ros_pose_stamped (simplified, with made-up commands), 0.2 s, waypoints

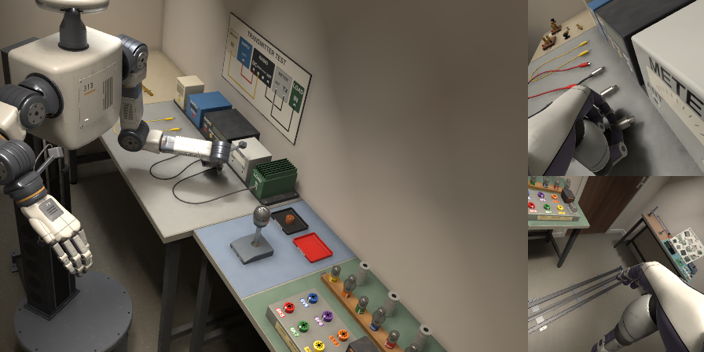R 423 -478 436, 0 0 -100, 100 0 0, 96, tips 15 -12 123, 21 106 124, 4 106 125, -13 107 122, -28 104 102. L 303 510 14, 9 24 -97, 81 -58 -6, 1, tips 18 -35 105, 18 -58 109, 7 -44 63, -10 -42 57, -22 -41 52. Base. Camera 1001 -1083 1270, -24 78 -58, 90 41 17
right_pose: {position: {x: 0.4230, y: -0.4784, z: 0.4360}, orientation: {x: -0.707, y: -0.707, z: 0.000, w: 0.000}}
right_gripper: {position: 0.0960}
right_thumb: {thumb_x: 0.0149, thumb_y: -0.0120, thumb_z: 0.1231}
right_index: {index_x: 0.0211, index_y: 0.1056, index_z: 0.1242}
right_middle: {middle_x: 0.0039, middle_y: 0.1063, middle_z: 0.1253}
right_ring: {ring_x: -0.0125, ring_y: 0.1067, ring_z: 0.1216}
right_little: {little_x: -0.0281, little_y: 0.1044, little_z: 0.1022}
left_pose: {position: {x: 0.3032, y: 0.5102, z: 0.0141}, orientation: {x: -0.883, y: -0.452, z: -0.095, w: 0.085}}
left_gripper: {position: 0.0006}
left_thumb: {thumb_x: 0.0182, thumb_y: -0.0355, thumb_z: 0.1051}
left_index: {index_x: 0.0183, index_y: -0.0576, index_z: 0.1086}
left_middle: {middle_x: 0.0067, middle_y: -0.0445, middle_z: 0.0630}
left_ring: {ring_x: -0.0102, ring_y: -0.0415, ring_z: 0.0566}
left_little: {little_x: -0.0217, little_y: -0.0411, little_z: 0.0515}
base: {forward: 0.0000, left: 0.0000, turn_left: 0.000}

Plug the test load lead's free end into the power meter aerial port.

right_pose: {position: {x: 0.4229, y: -0.4792, z: 0.4357}, orientation: {x: -0.707, y: -0.707, z: 0.000, w: 0.000}}
left_pose: {position: {x: 0.2996, y: 0.5016, z: 0.0381}, orientation: {x: -0.881, y: -0.455, z: -0.090, w: 0.086}}
left_gripper: {position: 0.0000}
left_thumb: {thumb_x: 0.0192, thumb_y: -0.0505, thumb_z: 0.0951}
left_index: {index_x: 0.0243, index_y: -0.0316, index_z: 0.0906}
left_middle: {middle_x: 0.0067, middle_y: -0.0455, middle_z: 0.0610}
left_ring: {ring_x: -0.0098, ring_y: -0.0422, ring_z: 0.0549}
left_little: {little_x: -0.0215, little_y: -0.0416, little_z: 0.0499}
base: {forward: 0.0001, left: -0.0001, turn_left: 0.000}
